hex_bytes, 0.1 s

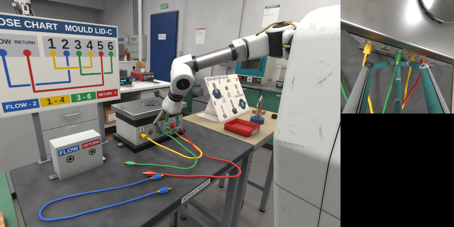R -19 353 802, -22 89 41, 87 -2 50, 7, tips 0 -10 200, 3 8 199, -8 9 201. Base. Camera 429, 1 32 95, 100 -4 0

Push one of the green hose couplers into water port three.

7D38057F5800800800FFF800800800800800800800800800800800800
